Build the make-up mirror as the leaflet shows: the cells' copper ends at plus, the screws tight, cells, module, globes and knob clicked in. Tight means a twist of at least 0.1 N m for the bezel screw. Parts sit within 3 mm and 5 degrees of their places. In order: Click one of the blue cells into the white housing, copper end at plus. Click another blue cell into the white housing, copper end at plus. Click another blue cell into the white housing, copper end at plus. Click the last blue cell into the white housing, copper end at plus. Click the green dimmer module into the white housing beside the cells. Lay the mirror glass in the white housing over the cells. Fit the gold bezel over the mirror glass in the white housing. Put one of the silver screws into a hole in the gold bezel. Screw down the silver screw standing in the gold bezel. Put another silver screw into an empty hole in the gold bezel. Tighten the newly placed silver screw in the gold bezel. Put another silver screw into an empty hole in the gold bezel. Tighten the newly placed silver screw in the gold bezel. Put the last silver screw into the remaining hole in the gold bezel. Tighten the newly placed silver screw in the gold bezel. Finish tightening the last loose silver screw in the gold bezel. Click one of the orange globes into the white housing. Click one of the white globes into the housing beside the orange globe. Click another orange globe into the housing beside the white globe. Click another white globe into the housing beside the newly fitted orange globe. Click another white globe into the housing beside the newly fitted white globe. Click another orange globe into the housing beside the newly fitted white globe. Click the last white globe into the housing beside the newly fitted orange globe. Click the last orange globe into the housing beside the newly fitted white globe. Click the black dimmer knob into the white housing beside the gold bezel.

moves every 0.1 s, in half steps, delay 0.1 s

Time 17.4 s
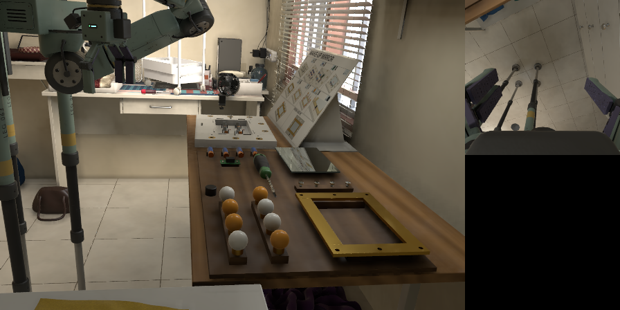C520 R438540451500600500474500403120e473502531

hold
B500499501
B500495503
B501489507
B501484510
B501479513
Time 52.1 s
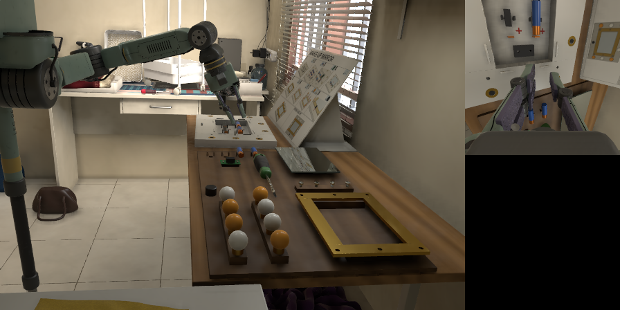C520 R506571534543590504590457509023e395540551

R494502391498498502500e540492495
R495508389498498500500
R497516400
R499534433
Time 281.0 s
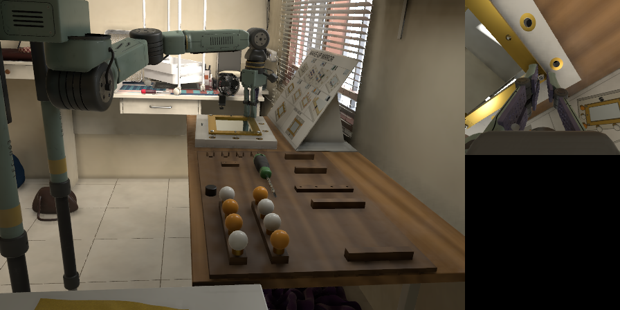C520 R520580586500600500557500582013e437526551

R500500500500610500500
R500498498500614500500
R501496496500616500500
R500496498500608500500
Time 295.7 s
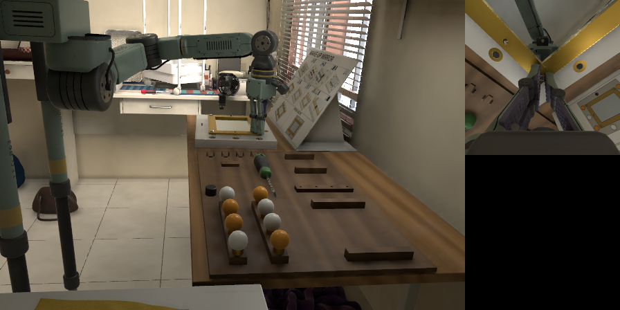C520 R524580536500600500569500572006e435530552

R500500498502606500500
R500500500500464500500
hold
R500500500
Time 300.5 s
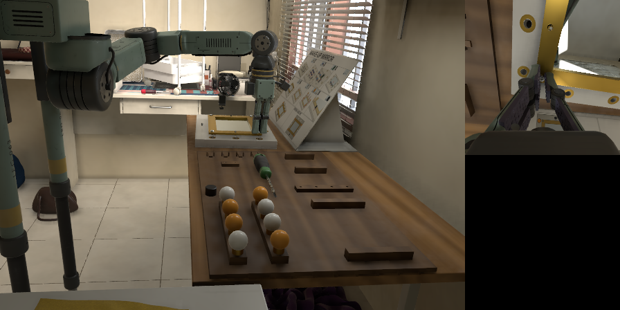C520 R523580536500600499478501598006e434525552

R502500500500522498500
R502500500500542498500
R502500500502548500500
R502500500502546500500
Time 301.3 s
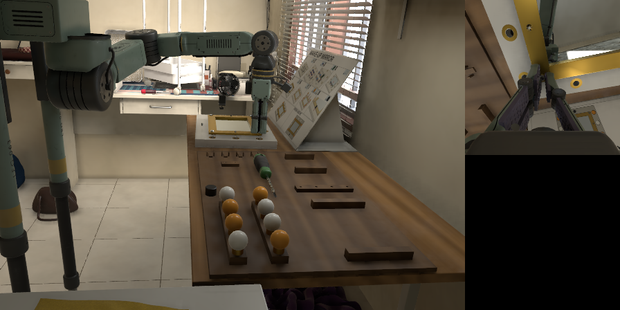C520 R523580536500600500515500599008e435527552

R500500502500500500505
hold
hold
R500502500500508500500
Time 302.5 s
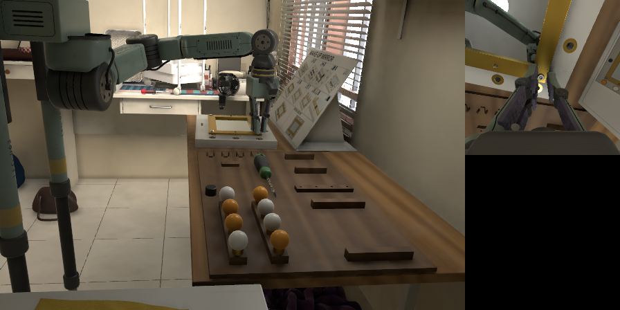C520 R524579536501600499597499523014e435530552

R500500498500504500500
hold
hold
R500470500
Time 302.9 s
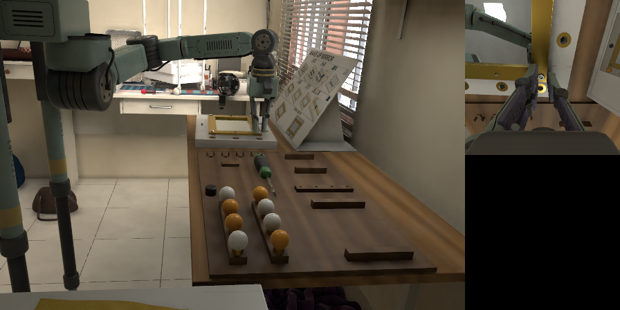C520 R524579536501600499599499512013e435531552

R499440494500500500527
R499438465e508456491
R497456432
R495478409
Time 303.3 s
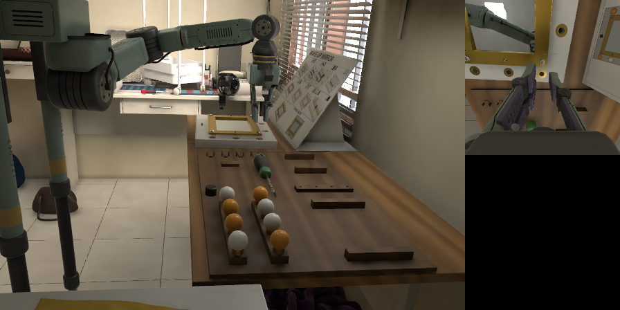C520 R524569531501600499599499512024e436525551

R493494401
R493500397
R495500399
R495500397500500502500
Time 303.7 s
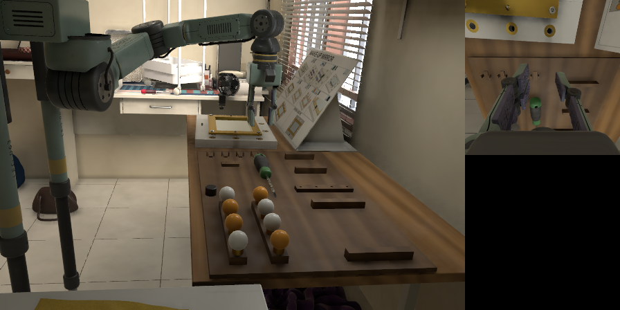C520 R522567510501600500599499512041e441521549

R493500397
R493500397
R493500397
R493500397
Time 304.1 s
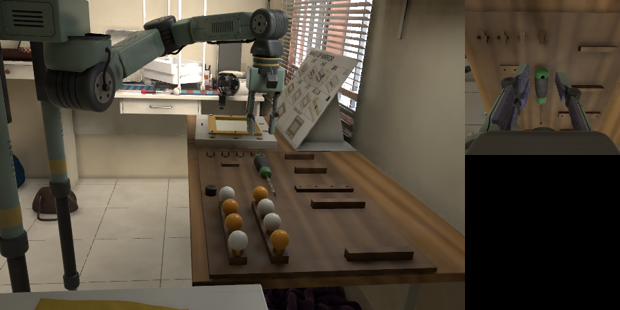C520 R521567487500600501599500512041e451517545

R493502397
R494500395
R493500397
R493500397
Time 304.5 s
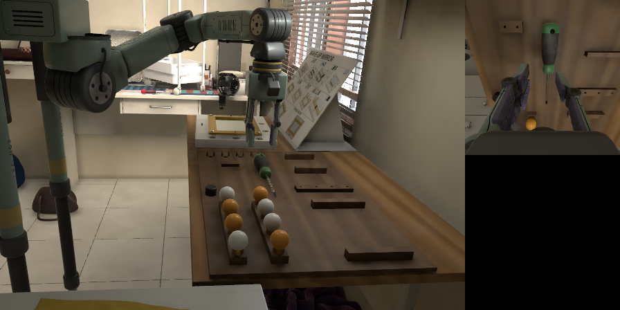C520 R520567464500600500599500512041e464513538

R495500397
R494500395
R493500397
R493500397e566506431
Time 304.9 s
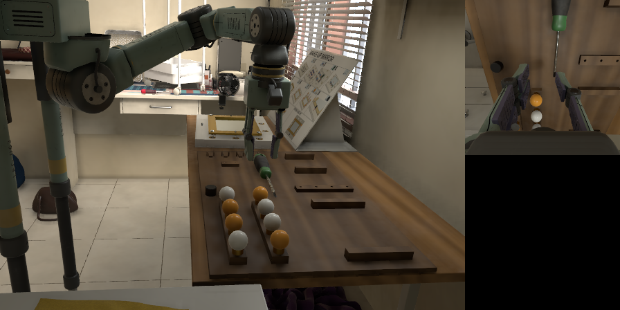C520 R518567442500600501599500512041e478509525

R494504405e566526433
R496518428e549526448
R498528459
R499520484
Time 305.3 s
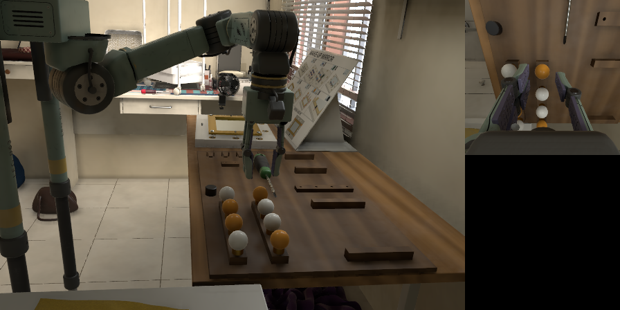C520 R517569424500600501599500512041e491512511

hold
hold
hold
hold
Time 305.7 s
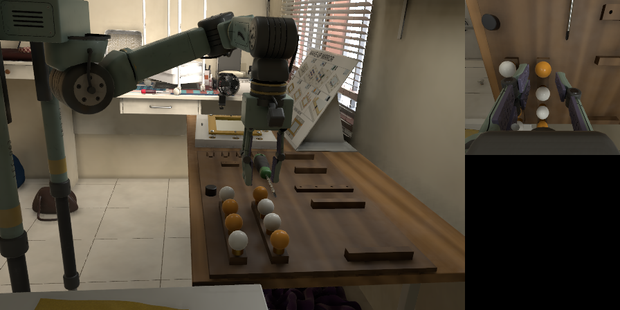C520 R517571423500600500599500512041e492513510

R502522502
R502542502
R502544502
R500530500
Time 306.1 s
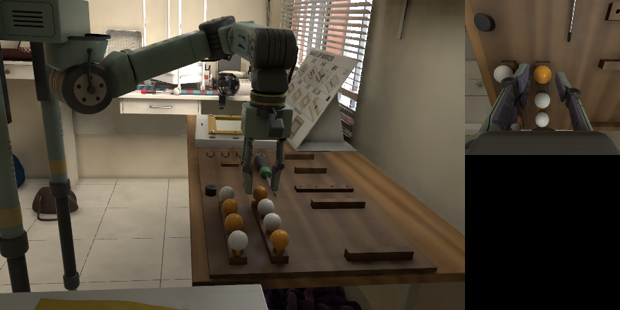C520 R517577423500600500599500512041e493515510

R500516500
R500504500
hold
R500500500500500498460
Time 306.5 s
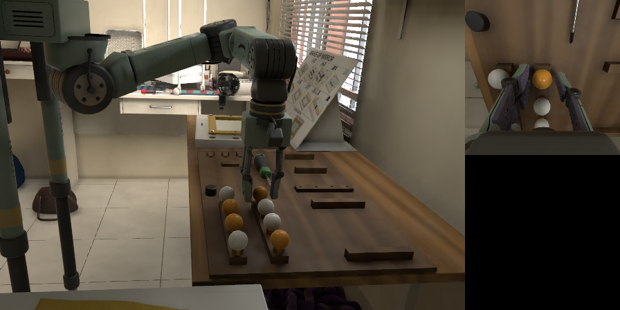C520 R517580423500600500599500512041e493517510

hold
hold
hold
hold
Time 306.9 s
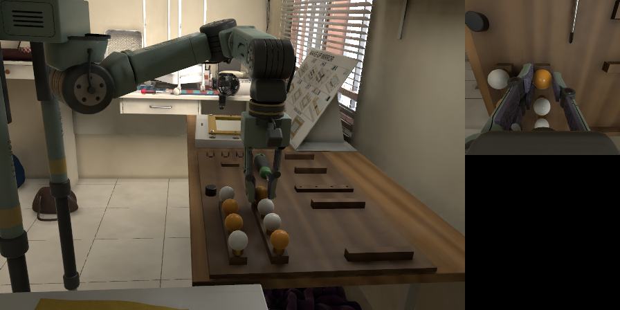C520 R517580423501600500599499512028e493517510

hold
hold
hold
hold
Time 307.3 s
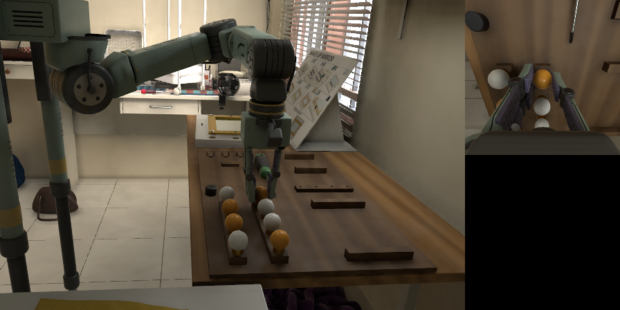C520 R517580423501600500599499512027e493517510

hold
R500468500
R499436506
R495426527
R490438551
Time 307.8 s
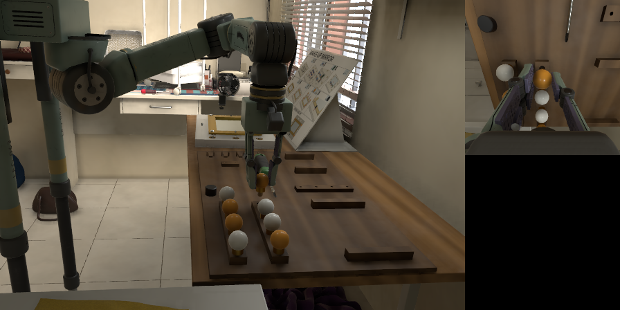C520 R517571424501600500599499512027e492514511

R485464579500502502500
R481488598
R479500606
R479502606
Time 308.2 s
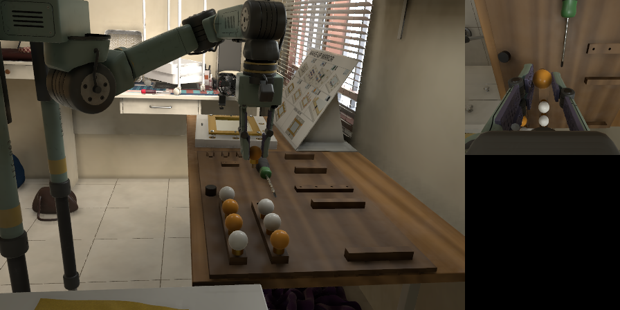C520 R514564442501600499599499511027e481512523

R479502608
R479500608
R479500606502502500500
R480500604e410508546
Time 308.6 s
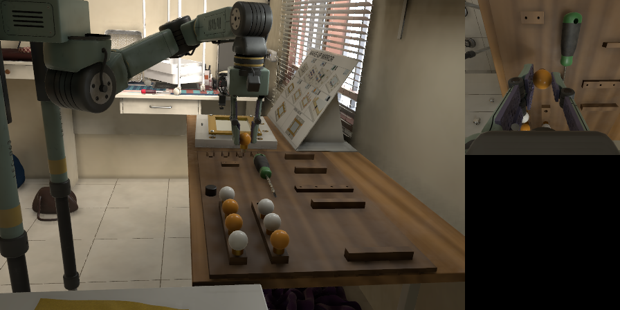C520 R509564465501600499599499511027e463517539

R479502606e401494538
R480500604e406502531
R479500608e407512527
R479500608502502500500e405494516
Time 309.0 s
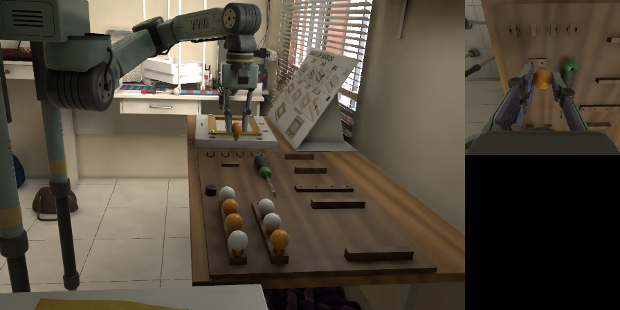C520 R505564488501600500599499510027e443519549

R480500604e415490508
R482500604e425506508
R482500602e428498502
R480500604e430484495
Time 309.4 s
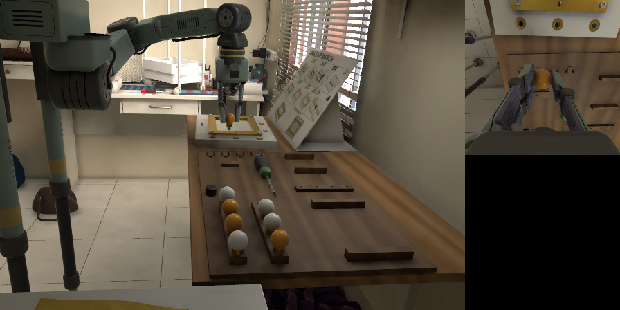C520 R500565511501600500600499509027e423520552

R480498604502502500500e442494495
R480500604
R479502606
R480500604e465494493
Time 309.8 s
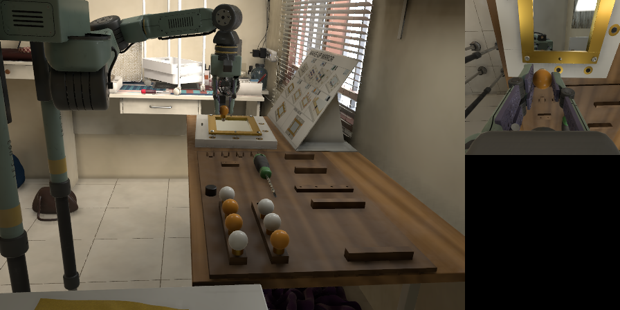C520 R496564534500600500600500508027e410520551

R480500602e470474488
R479498606502500500500
R479500606
R482500604500502500500
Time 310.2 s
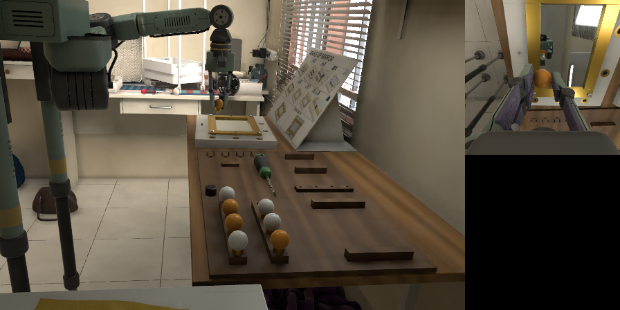C520 R491564556500600500600500508027e403518550

R482500604
R480500604
R479504606
R483510597
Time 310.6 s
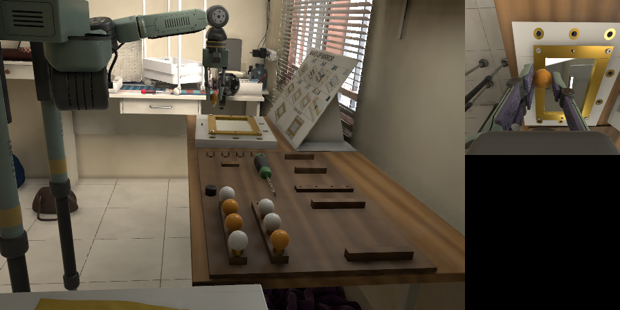C520 R487564579500600499600500507027e403520550

R489530565
R497542528504502501500
R503532507
R502512500
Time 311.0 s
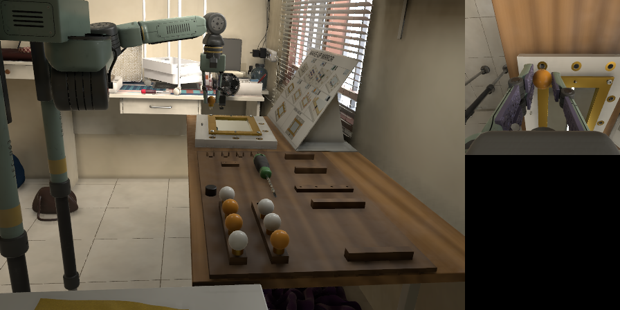C520 R485571591500600500600500507027e405524551

hold
hold
R500512498498498500500
R500522498
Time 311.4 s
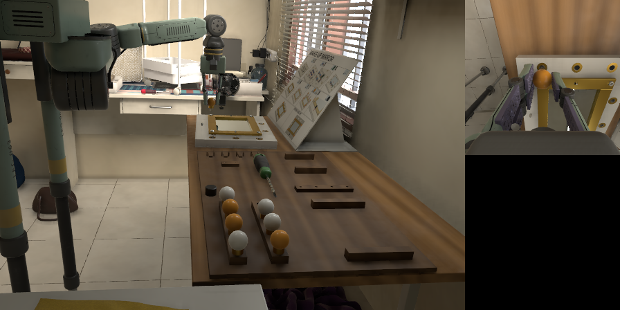C520 R485571591500600500600500507027e405524552

R500524500
R500518500500500498500
R500516498
R500516498
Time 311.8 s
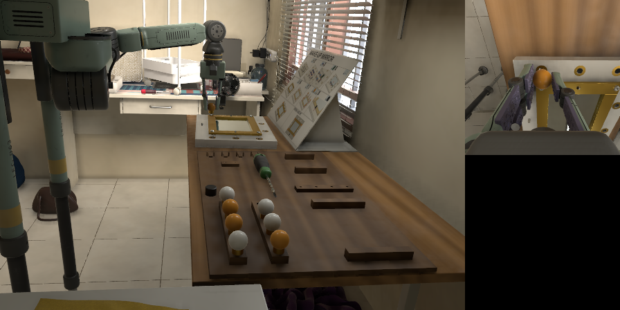C520 R485576591501600500600499507027e404527552

R500520500
R500522500
R500524500
R502532500
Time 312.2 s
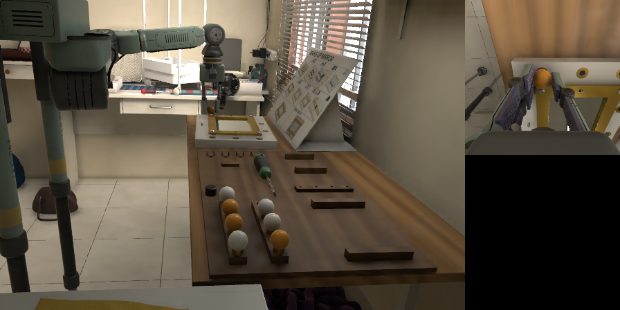C520 R484578591501600500600499507027e403528552

hold
R502532498
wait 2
R502516500
R502504500498500502513
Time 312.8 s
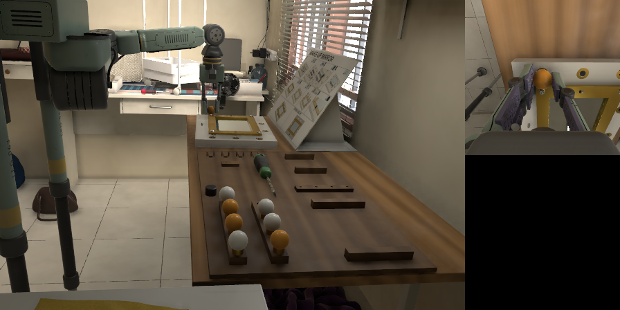C520 R484579591501600501600499507027e403529552

R502502498
hold
R500498500
hold
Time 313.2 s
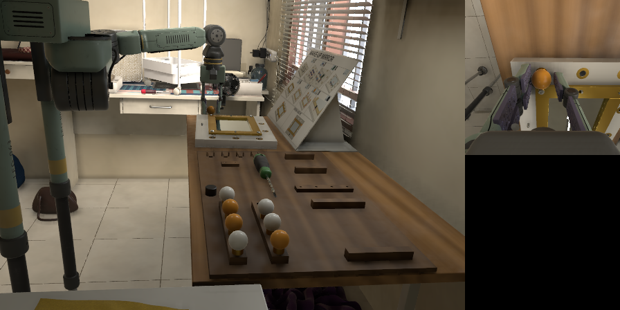C520 R485579591500600500600500507039e404528552

hold
hold
hold
R500466500
R500436492
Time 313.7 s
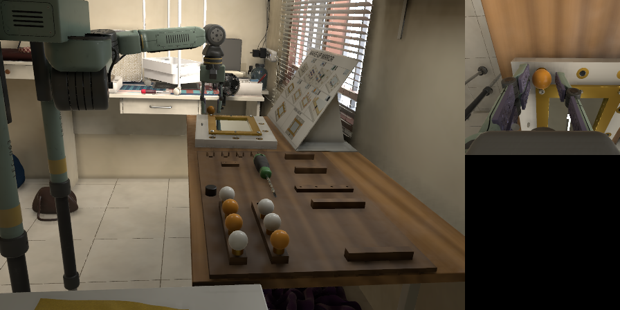C520 R485578591500600499600500507040e404528552

R504438458
R509462424
R509482402500498500500
R511494392
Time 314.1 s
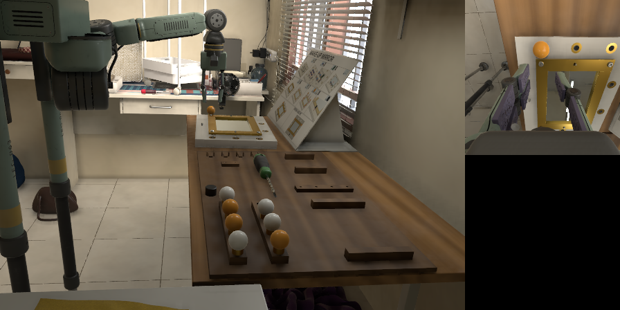C520 R486567580500600500600499508040e402522551

R511500390
R511502388
R511502390
R512502386498498500500
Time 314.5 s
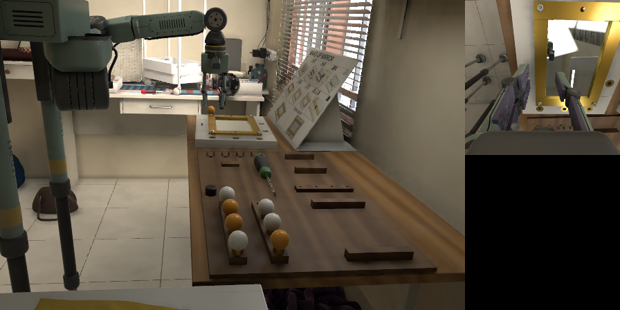C520 R488566556501600501600499508040e399520549

R511500390
R511500390
R512500386
R512502386
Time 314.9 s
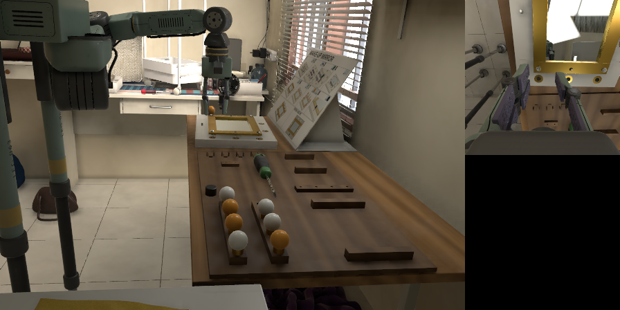C520 R490566532501600501600499509040e401517549

R512502386498498502500e545472499
R513500389
R511500390
R511500388
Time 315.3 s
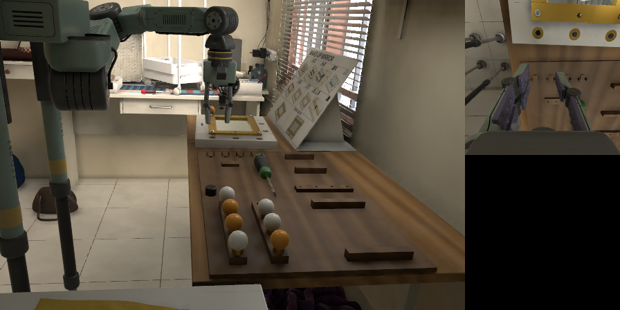C520 R493566508500600501599500510040e411511549

R511500390e581500501
R511500388498498500500e592504497
R513500392e600506491
R511500390e607506484
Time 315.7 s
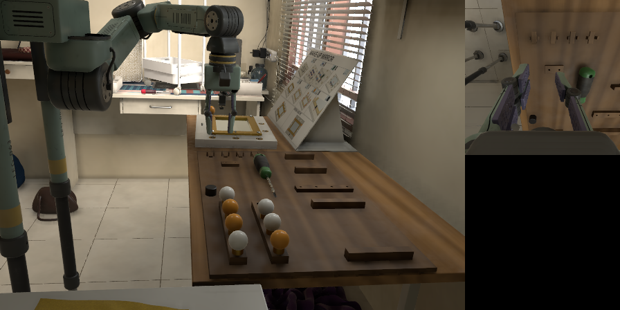C520 R495566484500600501599500511040e429508548

R511500388e617512474
R513500389e617508464
R513500389498498500500e611498450
R511500390e611506442
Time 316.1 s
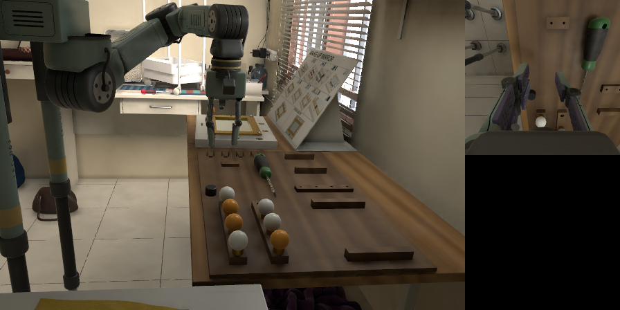C520 R498566460500600501599500511040e454509541

R511500390e607504431
R513500390e594494423
R511500390e594508416
R510502394498498498500e586514413
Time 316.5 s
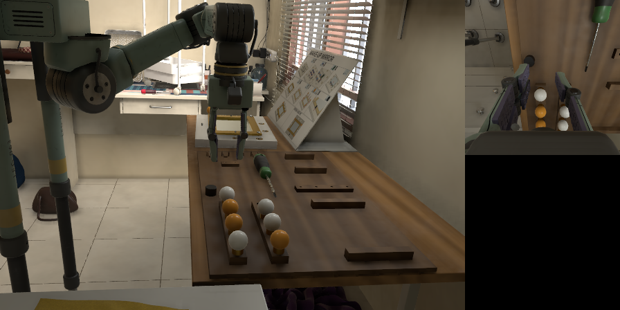C520 R500566436500600501599500512040e477508526

R509518422e555508437
R504528456498500500500
R503520482
hold
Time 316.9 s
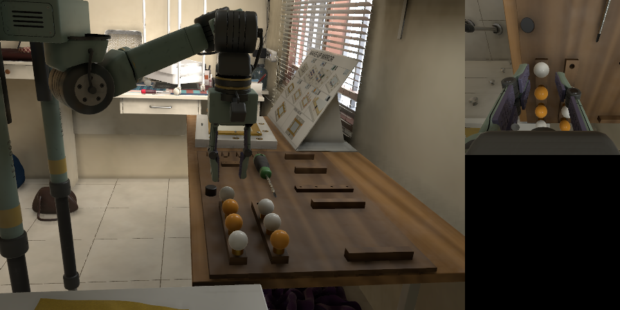C520 R502570421500600500599500513040e490511511

hold
R500500500
R500504500
R498524500
